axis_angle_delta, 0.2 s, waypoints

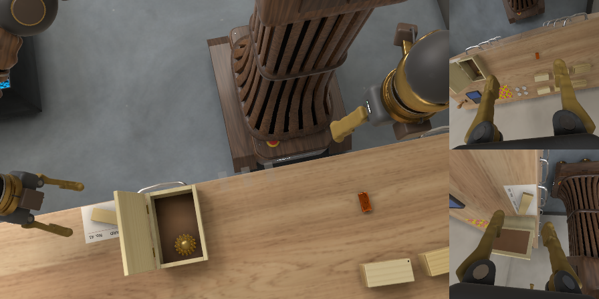R 420 -600 97, 22 53 -82, -93 38 0, 70. L 423 -78 336, 0 0 -100, 0 100 0, 100. Camera 555 -329 983, -21 4 -98, 20 98 0

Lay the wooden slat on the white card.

right position: -0.4 -0.9 1.7; rotation: 0.56 0.75 0.35 0.3
left position: 0.0 0.0 0.0; rotation: -0.60 -0.80 -0.01 0.1
